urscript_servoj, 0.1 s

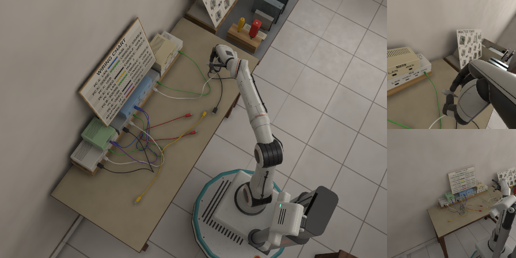R joints 45 10 92 -3 42 8, 582 -430 179, 31 14 -94, 47 -88 2, 2, tips 27 49 154, 26 80 156, 9 64 89, -15 61 79, -31 59 72. Torso joints 375. Base. Camera 233 501 1973, 13 -31 -94, -85 -52 6
servoj([0.7829, 0.1680, 1.6020, -0.0502, 0.7374, 0.1365])
rq_move(251)
set_thumb([0.027, 0.049, 0.154])
set_index([0.026, 0.080, 0.156])
set_middle([0.009, 0.064, 0.089])
set_ring([-0.015, 0.061, 0.079])
set_little([-0.031, 0.059, 0.072])
set_torso([0.375])
set_base([0.000, 0.000, 0.0000])

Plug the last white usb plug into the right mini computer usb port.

servoj([0.7003, 0.1904, 1.6502, -0.2906, 0.6198, 0.5871])
rq_move(255)
set_thumb([0.028, 0.062, 0.148])
set_index([0.029, 0.067, 0.149])
set_little([-0.031, 0.060, 0.072])
